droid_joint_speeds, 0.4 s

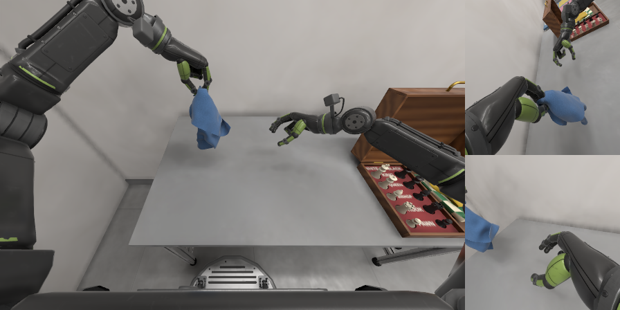R joints 65 62 -64 105 97 -42 39, 512 -159 164, -11 71 -70, 99 16 0, 56, tips 15 11 124, 24 82 125, 6 83 125, -10 40 66, -21 39 59. L joints 100 35 -71 81 105 -77 -16, 535 97 308, 2 -3 -100, -42 91 -4, 0, tips 17 -44 122, 24 -56 125, 5 -54 124, -10 -43 56, -22 -42 51. Torso joints 345. Base. Head 0 49. Camera 101 -1 530, 66 0 -75, 0 -100 0

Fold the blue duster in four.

[0.00, 0.00, 0.00, 0.00, 0.00, 0.00, 0.00, 0.41, 0.000, 0.000, 0.000, 0.000, 0.000, 0.000, 0.000, 0.000, 0.000, 0.000, 0.000, 0.000, 0.000, 0.000, 0.000, 0.14, -0.02, 0.06, 0.00, 0.00, -0.08, 0.18, 1.00, 0.000, 0.000, 0.000, 0.000, 0.000, 0.000, 0.000, 0.000, 0.000, 0.000, 0.000, 0.000, 0.000, 0.000, 0.000, 0.000, 0.000, 0.000, 0.000, 0.00, 0.00]
